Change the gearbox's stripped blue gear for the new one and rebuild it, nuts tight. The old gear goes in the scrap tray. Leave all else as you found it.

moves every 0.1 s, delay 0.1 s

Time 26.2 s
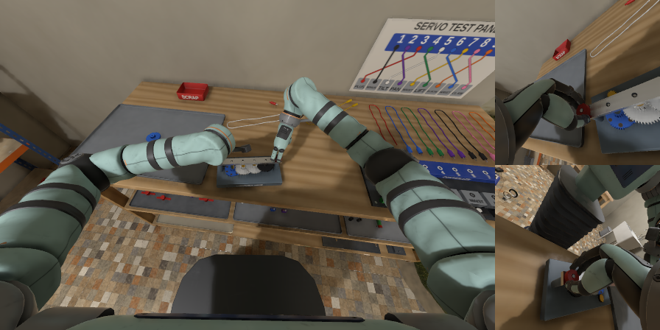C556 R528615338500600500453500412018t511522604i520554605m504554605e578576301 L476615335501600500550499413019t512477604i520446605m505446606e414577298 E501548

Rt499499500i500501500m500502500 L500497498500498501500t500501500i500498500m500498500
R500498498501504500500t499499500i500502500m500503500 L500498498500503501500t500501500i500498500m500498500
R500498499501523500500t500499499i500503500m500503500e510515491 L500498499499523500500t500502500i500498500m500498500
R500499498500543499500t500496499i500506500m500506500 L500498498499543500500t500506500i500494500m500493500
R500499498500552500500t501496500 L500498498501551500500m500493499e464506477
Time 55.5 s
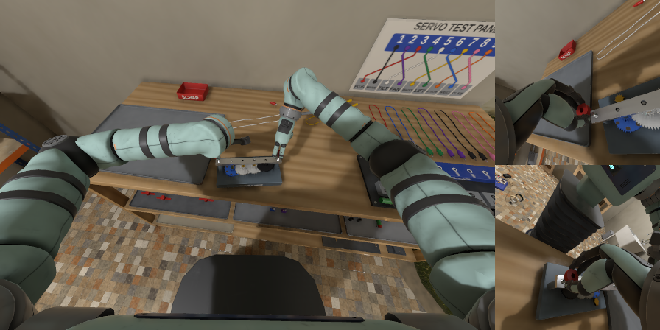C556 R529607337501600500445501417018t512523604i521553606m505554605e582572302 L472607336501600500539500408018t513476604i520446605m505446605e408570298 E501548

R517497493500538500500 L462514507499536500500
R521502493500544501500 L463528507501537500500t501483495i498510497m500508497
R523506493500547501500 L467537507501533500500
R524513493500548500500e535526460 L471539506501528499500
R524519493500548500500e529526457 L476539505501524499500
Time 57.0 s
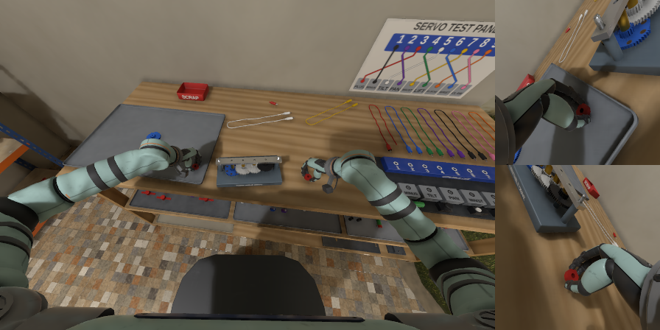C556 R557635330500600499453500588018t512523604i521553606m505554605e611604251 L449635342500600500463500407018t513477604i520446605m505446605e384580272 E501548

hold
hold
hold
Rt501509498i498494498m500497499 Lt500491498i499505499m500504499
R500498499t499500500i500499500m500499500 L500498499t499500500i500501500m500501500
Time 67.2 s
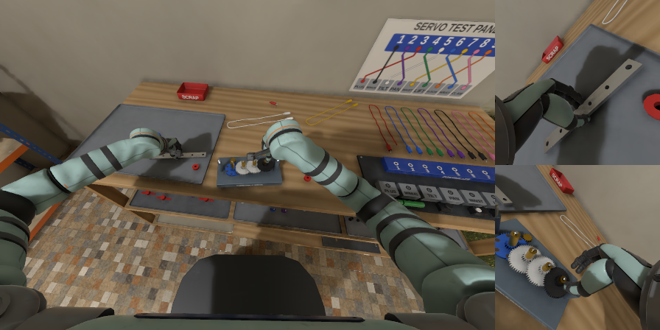C556 R517614337500600500494500600026t513520604i520559605m505559605e581600285 L428635355500600500506500400019t513476604i520445605m506445605e384577274 E501548

R501515499t500503500i500497500m500497500 L501496499t500501500
R501512499t500505500i500495500m500495500 L501492499t500502500i500498500m500498500
R501507499t500505500i500495500m500495500 L500487499t500502500i500498500m500498500
Rt500505500i500494500m500495500 L500485499t500505500i500495500m500495500
Rt500504500i500494500m500495500 L501485499t500507500i500493500m500493500
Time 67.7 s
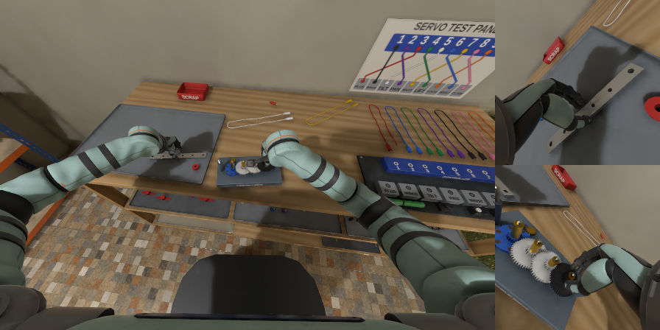C556 R517620338500600500494500600017t513524604i520554605m505554605e582602283 L428632355500600500506500400024t513479605i520442605m506442606e383575274 E501548

Rt500504500i500494500m500495500 L501490499
Rt500504500i500494500m500495500
Rt500505500i500499500m500495500
Rt500502499i499498499m500498499 Lm499500500
Rt501506498i499496498m500497498
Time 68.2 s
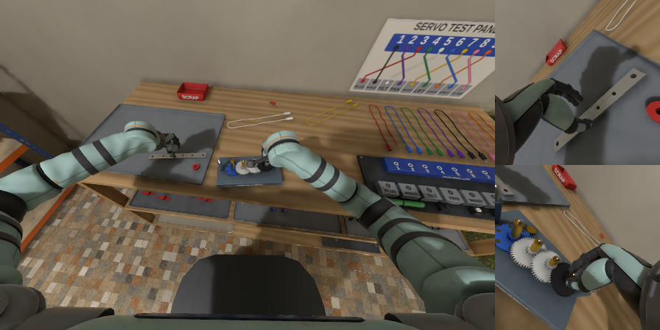C556 R517620338500600500494500600009t513528605i520549606m506549606e582602283 L428629355500600500506500400037t513485604i520436605m506436606e383574274 E501548

Rt501509497i499494498m499495497
Rt501507498m499496498
hold
hold
hold
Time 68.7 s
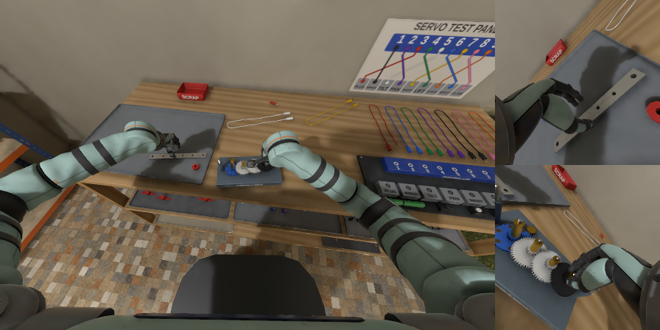C556 R517620338500600500494500600007t513529604i520549606m505549605e582602283 L428629355500600500506500400037t513486604i520436605m505436606e383574274 E501548

R501495499 L508494498t500497500i500503500m500503500
R501490499 L517488495t500495500i500505500m500505500
R501482499 L528482492t500498500i500503500m500503500
R503476499500499500500 L538476490t500495499i499502499m500502499
R512476498500495500500 L543472489t500498500i500502500m500502500
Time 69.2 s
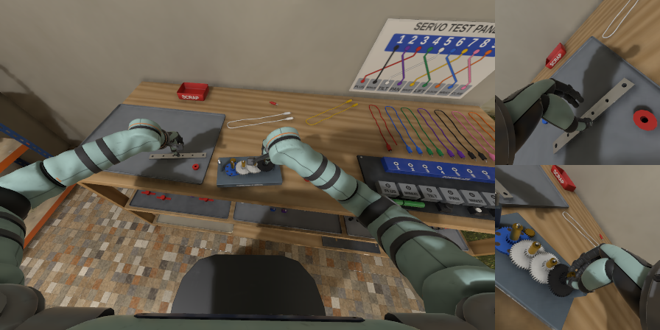C556 R517615338500600500493500600006t513529604i520549606m505547605e581601285 L438623353500600500506500400030t513482605i520440605m505440606e386573279 E501548

R523481498500490500500 L546472489i500502500m500502500
R536489498500485500500 L547473488t500495499i500503500m500503499
R544497498500481500500t501508497 L547475488t500499500i500501500m500501500
R542506498500481500500t501509497i498494498 L549481487
R535517498500484500500 L551489487i500499500
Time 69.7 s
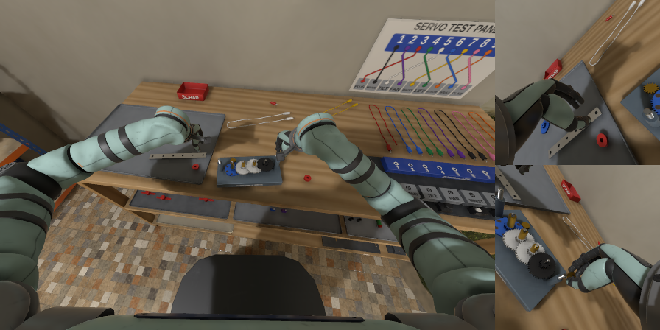C556 R534609337500600500468500595006t513529604i520549606m505547605e600597277 L463610347500600500506500400023t513478604i520442605m505442605e399573292 E501548

R524531499500489500500i498493497 L551494487t500501500
R515540499500494500500 L551498486
R509541499500496500500e498518477 L551500486t500501500
R505536499 L550501487
R502527498501499500500 L546503488
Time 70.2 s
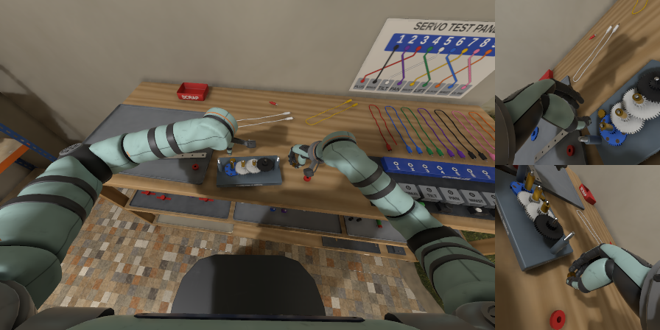C556 R544629337499600499453500588006t513529604i520549605m505547605e604604264 L491609341500600500506500400025t513480604i520441605m505442605e422575303 E501548

R501518498 L540506489
R500510499t500505498i499495498m501499499 L526506492
R499504499 L512504495
R498500499 L504502497
Rm500499500
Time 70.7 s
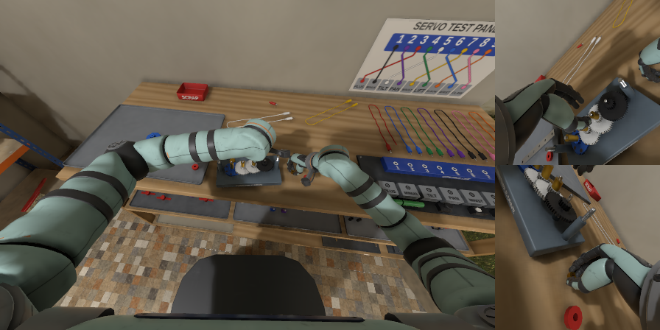C556 R544637337499600500453499588007t512529604i520548605m505548604e603606261 L507612337500600500506500400025t513480604i520441605m505442605e434576304 E501548

hold
hold
hold
hold
hold
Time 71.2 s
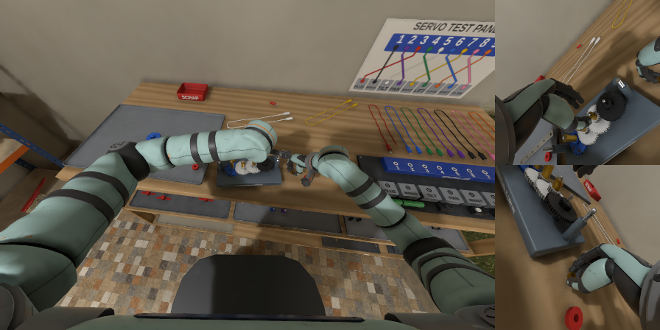C556 R544637337500600500453499588007t512529604i520548605m505548605e603606261 L507612337500600500506500400025t513480604i520441605m505442605e434577304 E501548

hold
hold
R498498499 L497499499
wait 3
R499498499t501503499i500498499 L499501499
R499497499t500499500i500499500m500499500 L499505499
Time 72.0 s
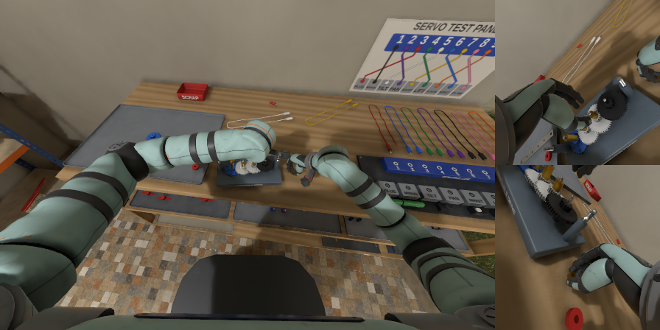C556 R544637337500600500453499588007t512528604i520549605m505548605e602606261 L506613337500600500506500400025t513480604i520441605m505442605e434577304 E501548

Ri500501500m500501500 L499509499
R500497499t500498500i500502500m500502500 L499512499
R500493499t500498500i500503500m500503500 L499513499
R499487499t500497500i500503500m500504500 L499511499t500498500i500502500m500503500
R499485499t500494500i500507500m500509500 L499508498t500496500i500504500m500505500
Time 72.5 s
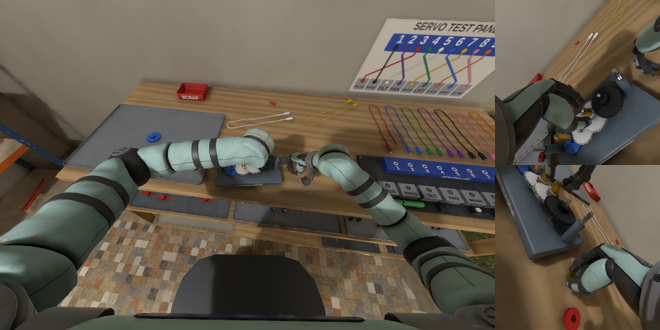C556 R544634337500600500453499588013t512525604i520552605m505551605e603605262 L506620337500600500506500400025t513480604i520442605m505442605e433580302 E501548

R499485499i500507500 L499505498i500504500m500505500
R499490499 L499502499t500496500i500504500m500505500
Lt500497500i500504500m500505500
Lt500497500i500504500m500505500
Lt500497500i500505500m500505500
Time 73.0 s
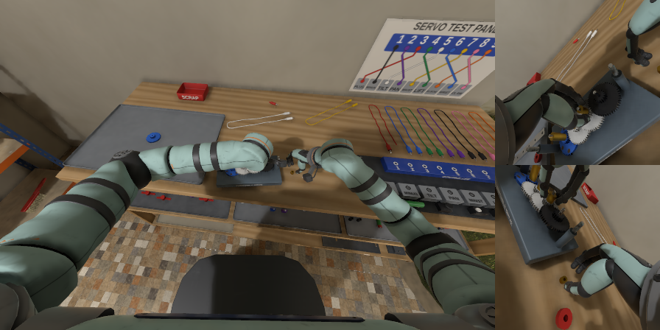C556 R544630337500600500453499588025t512520604i520558605m505558605e604604264 L506622337500600500506500400013t513475604i520448605m505450605e433581302 E501548

Rt501500501 Lt500496500i500505500m500505500
Li500505500m500501499
Li499500500m500500499
Lt500497499i499502499m500503498
Lt500493498i499504498m500506498
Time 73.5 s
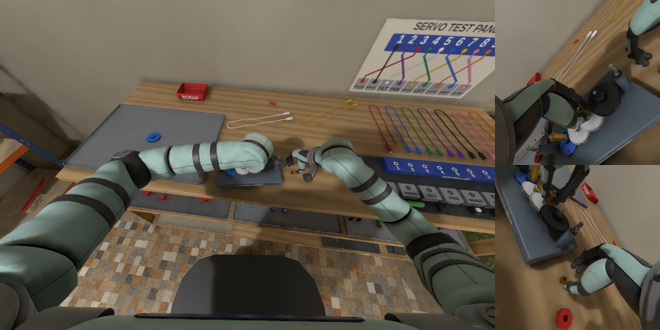C556 R544630337500600500453499588025t513520605i520559605m505558605e604604264 L506621337500600500506500400009t513472604i520450606m505451605e433581302 E501548

hold
L499497499m500504498
L500493499
R499497499t500498500i500502500m500502500 L500488498
R498490499 L499481498m500504499e500489505
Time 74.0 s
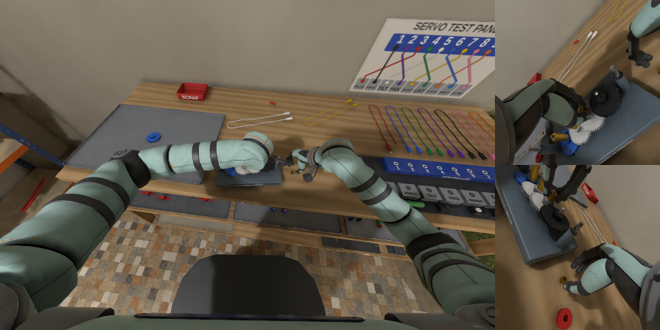C556 R544630337500600500453500588026t513520605i520559605m505559605e604604264 L506619337500600500506500400007t513471604i520451605m505453605e433580302 E501548

R497480499500501500500t500498500 L498475501500501500500t501492498i499504499
R495467499500502500500 L494478509500503500500t501492497i499505498m500505498
R492457499500504500500 L488487518500506500500
R482460500500508500500 L480499529500509500500
R472469501499512500500 L474510538500512500500t501491497
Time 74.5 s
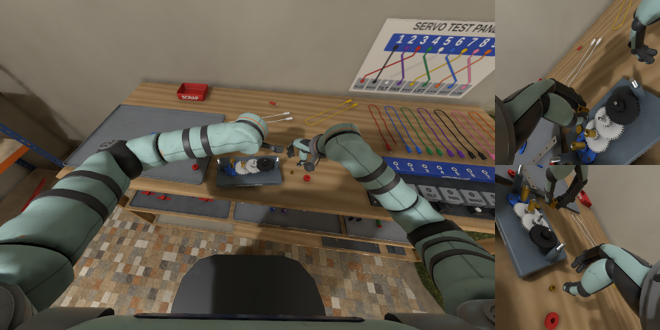C555 R539613337499600501459499591029t513518605i520560605m505560605e603597273 L501612345500600499497499400006t513471604i520451605m506454605e427575304 E501548

R460481501499517500500e465498533 L472517541501513499500
R453492500500520499500e453504530 L472521540501514499500
R457500500501519500500 L473522540501514500500
R467505499501515500500 L475523538501513500500
R481507498500509500500 L478524533501511499500
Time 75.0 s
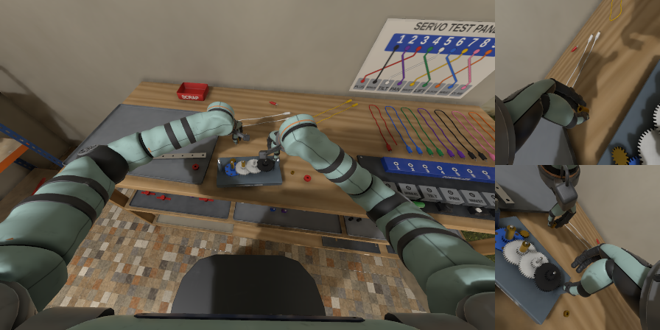C556 R519610337500600500491500600029t513518605i520560605m505560605e582599286 L487624367499600499472499404006t513471604i520451605m506454605e421577301 E501548

R493507499 L482524527501509499500
R499504499 L489522516501505500500
L496519506501502500500
L499512501
L499505499
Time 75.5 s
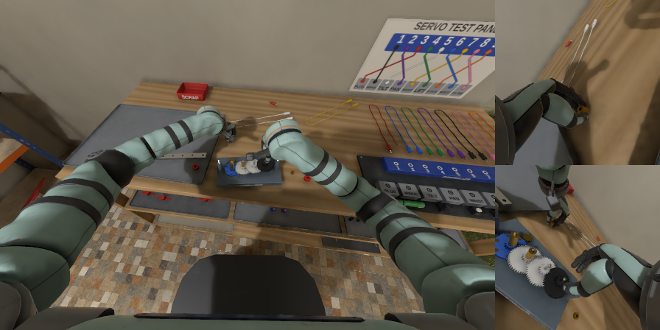C556 R516612337500600500494500600029t513518605i520560605m505560605e580600286 L482635376500600500463500407006t513471604i520451605m506454605e423580300 E501548

hold
hold
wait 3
L502498498
R501498499
hold
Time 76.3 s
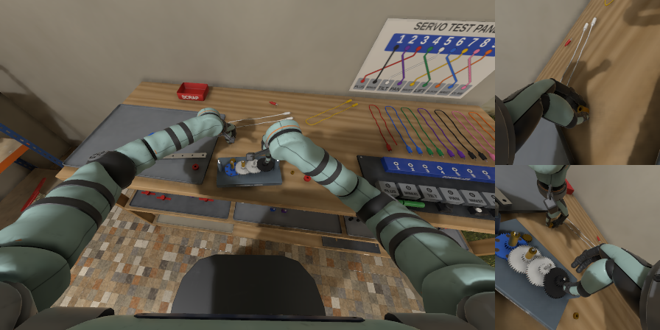C556 R517612337500600500494500600029t513518605i520560605m505560605e580600286 L482636376500600500463500407006t513471604i520451605m506454605e423580300 E501548

hold
hold
R500502498 Lt500495498i499502499m500502499
R500506498 L500497499t500499500i500501500m500501500
R500510499 Lt500501500i500499500m500499500
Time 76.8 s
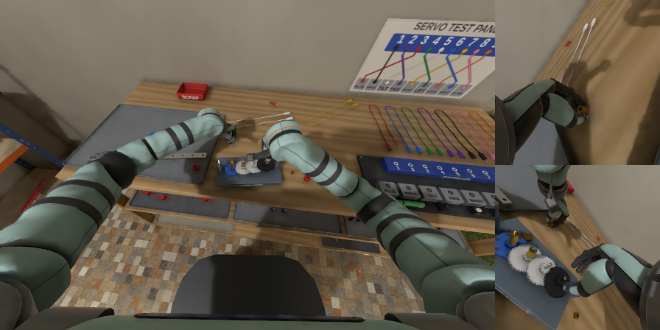C556 R517614337500600500494500600029t513518605i520560605m505560605e581600285 L482636376500600500463500407007t513472604i520451605m506453605e423580300 E501548

R500514499 L500497499t500502500i500498500m500498500
R500515499 L500495499t500502500i500497500m500497500
R500514499t500504500i500497500m500498500 L500491499t500503500i500497500m500497500
R500510499t500507500i500495500m500495500 L500486499t500507500i500493500m500490500
R501506499 L500483498t500506500
